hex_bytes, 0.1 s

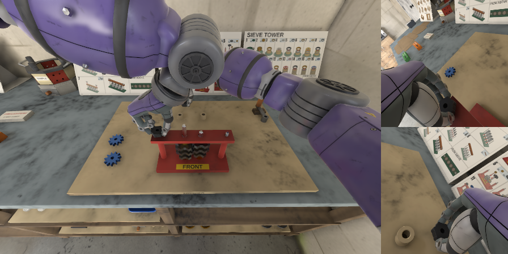R -22 346 499, 0 100 0, -67 0 74, 20, tips 14 30 124, 24 67 126, 5 63 124, -10 41 58. L -85 253 242, 1 100 0, 95 0 -32, 24, tips 14 -28 124, 23 -67 125, 6 -67 125, -10 -43 55. Base. Head 0 45. Camera 407, 0 71 71, 100 0 0

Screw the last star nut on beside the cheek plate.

800800800800800800F43800800800800800800800800800800800800800800800800800800E7C800800800800800800800800800800800800800800800800800
